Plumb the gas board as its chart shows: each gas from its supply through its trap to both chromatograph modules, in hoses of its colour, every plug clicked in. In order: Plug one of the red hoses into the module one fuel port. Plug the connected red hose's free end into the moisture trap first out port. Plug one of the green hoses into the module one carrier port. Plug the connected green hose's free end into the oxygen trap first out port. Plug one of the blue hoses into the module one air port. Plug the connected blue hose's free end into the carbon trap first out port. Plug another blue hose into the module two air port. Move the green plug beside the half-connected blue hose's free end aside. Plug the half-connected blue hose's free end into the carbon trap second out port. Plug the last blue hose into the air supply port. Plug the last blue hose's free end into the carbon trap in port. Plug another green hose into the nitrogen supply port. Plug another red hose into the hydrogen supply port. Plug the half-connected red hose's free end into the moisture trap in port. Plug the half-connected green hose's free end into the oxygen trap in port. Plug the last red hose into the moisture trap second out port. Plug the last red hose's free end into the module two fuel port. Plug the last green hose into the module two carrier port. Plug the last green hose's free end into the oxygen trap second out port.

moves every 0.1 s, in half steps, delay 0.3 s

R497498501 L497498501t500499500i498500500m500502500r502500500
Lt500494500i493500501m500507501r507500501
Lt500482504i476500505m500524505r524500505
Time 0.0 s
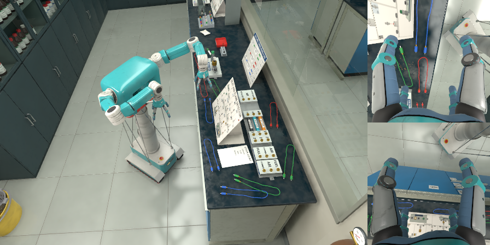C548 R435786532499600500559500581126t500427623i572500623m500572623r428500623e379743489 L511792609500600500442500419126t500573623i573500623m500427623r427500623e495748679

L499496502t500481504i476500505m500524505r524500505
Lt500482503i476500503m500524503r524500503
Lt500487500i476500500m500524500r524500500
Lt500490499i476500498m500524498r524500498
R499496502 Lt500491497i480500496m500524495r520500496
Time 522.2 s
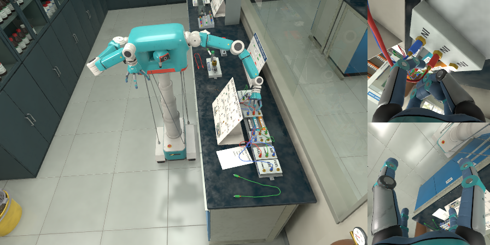C548 R402736559499600501600501504126t500427623i572500623m500572623r428500623e339714572 L604827567487568428512573567000t500482596i520500621m500516568r480500622e575742645

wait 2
L504480517
L506462533
L507454544499506497500
L507452546499514493500
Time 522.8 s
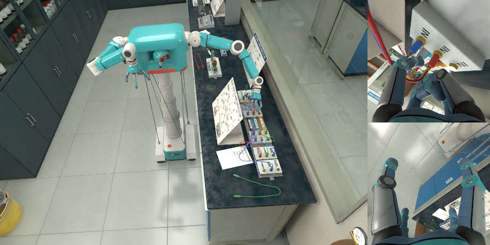C548 R402736559499600501600501504126t500427623i572500623m500572623r428500623e339714572 L604826568487568428512573567000t500482596i520500623m500517568r480500623e575740646

L504456541497530481500
L498464532495548470500
L491466531495556465500e501468507
L488462534492558466500e501466507
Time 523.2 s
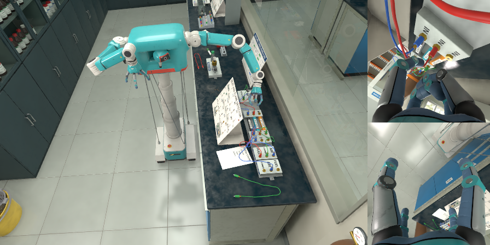C548 R402736559499600501600501504126t500427623i572500623m500572623r428500623e339714572 L606817577485568429520573566000t500483596i520500623m500517568r480500623e577730653

L483462536489558469500e501468509
L479464539489556469500
L478462536486554470500
L476462537484554471500
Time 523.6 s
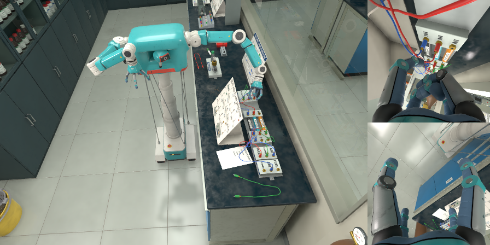C548 R402736559499600501600501504126t500427623i572500623m500572623r428500623e339713572 L603809584473571435562565544000t500482596i520500623m500517568r480500623e577723655

L473466539481554473500
L470472541481556473500
L467482543479556472500
L465492542477554473500
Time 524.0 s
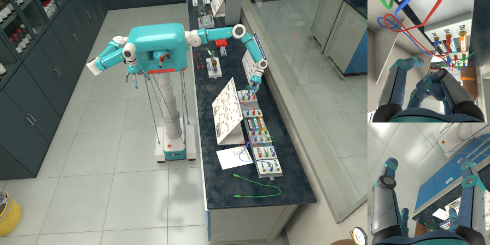C548 R402736559499600501600501504126t500427623i572500623m500572623r428500623e339713572 L598802592463571440586551507000t500483596i520500623m500517568r480500623e577714658

L464502544476554475500
L462508543475552477500
L460516544475552477500
L459522546473552476500
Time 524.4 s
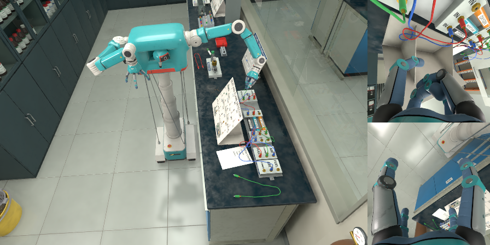C548 R402736559499600501600501504126t500427623i572500623m500572623r428500623e339713572 L590799601453571447588530463000t500482596i520500623m500517568r480500623e576708659

L456530547473550478500
L455536546473548478500
L455540544472546479500
L456542542474546480500
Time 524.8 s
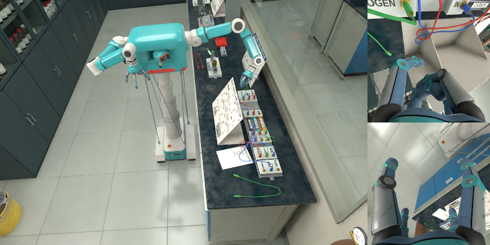C548 R402736559499600501600501504126t500427623i572500623m500572623r428500623e339713572 L580804612445570454566502424000t500482596i520500623m500517568r480500623e575708660

L457542540474546480500
L455540540469548481500
L457538536467550480500
L461532531467550480500
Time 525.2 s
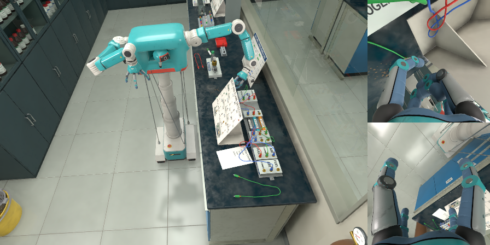C548 R402736559499600501600501504126t500427623i572500623m500572623r428500623e339713572 L571813620441570459538480410000t500483596i520500623m500517568r480500623e576712662

L465526526465552479500
L469520522465552481500
L472514514463554480500
L475506507462556482500
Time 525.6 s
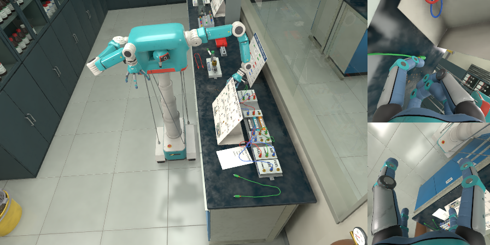C548 R402736559499600501600501504126t500427623i572500623m500572623r428500623e339713572 L562821628437570466498454411000t500482596i520500623m500517568r480500623e577717664

L481498499461556484500
L486496492459554483500
L485502489461552484500
L483514489465548485500
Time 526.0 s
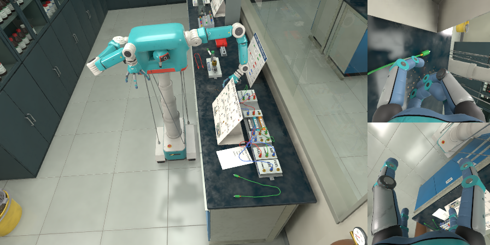C548 R402736559499600501600501504126t500427623i572500623m500572623r428500623e339713572 L556824630434570473458435437000t500483596i520500623m500517568r480500623e577719665

L483532489477532493500e502538494
L482546490490516498500e500550496
L483546493
L488538497
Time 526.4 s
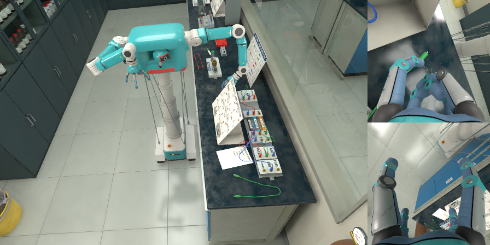C548 R402736559499600501600501504126t500427623i572500623m500572623r428500623e339714572 L553826628432571479434429476000t500482596i520500623m500517568r480500623e577724665

L494522500
hold
hold
hold
